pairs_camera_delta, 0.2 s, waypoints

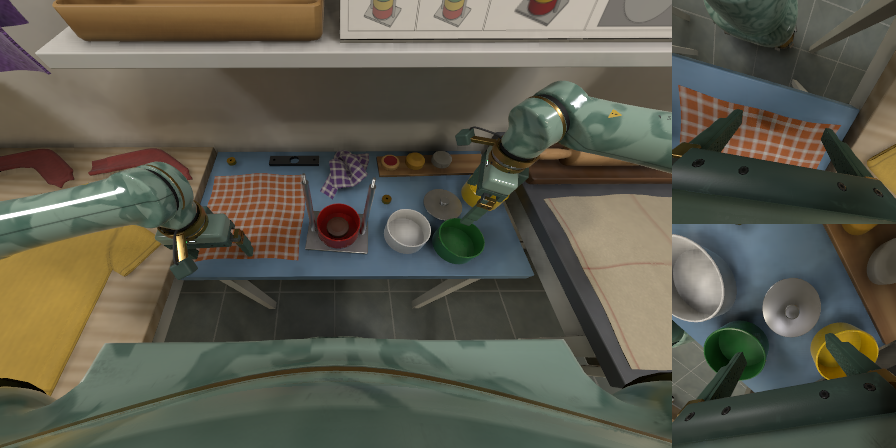R 309 -57 514, 0 48 88, 39 -81 44, 110. L -251 61 489, 0 49 87, -100 5 -3, 110. Base. Camera 504, 0 -48 -88

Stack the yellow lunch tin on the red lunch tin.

R: position x=+28 y=-16 z=+13 rotation rx=+0.3 ry=+0.2 rz=-0.1 | L: position x=+0 y=+0 z=+0
